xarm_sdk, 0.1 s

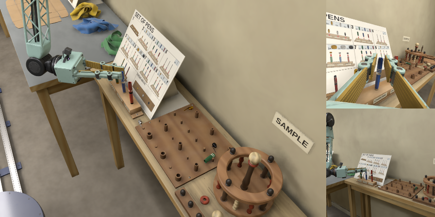R 753 14 135, 76 -65 0, -65 -76 0, 24. Camera 453 -895 869, 35 61 -71, 87 -49 0
arm.set_servo_cartesian([752.7, 13.7, 134.6, -8.5, -89.8, 148.2])
arm.set_gripper_position(114)

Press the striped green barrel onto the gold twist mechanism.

arm.set_servo_cartesian([752.8, 13.8, 134.5, -35.7, -89.8, 175.4])
